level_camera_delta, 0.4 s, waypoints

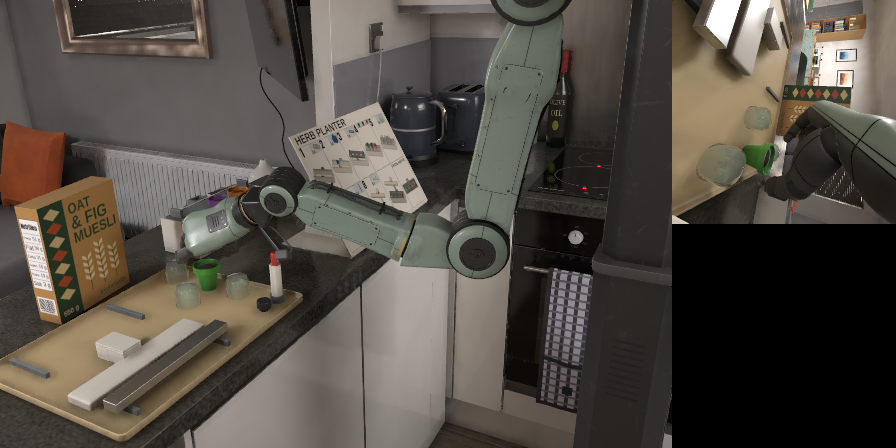R -278 515 1169, -27 64 72, -94 0 -35, 46, tips 20 12 149, 19 101 150, 8 53 90, -13 48 80. Base. Camera 603, -1 37 93, 100 4 0

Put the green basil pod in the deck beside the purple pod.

R495528514500500500501t499500500i500500500m500500500r500500500 B500500500
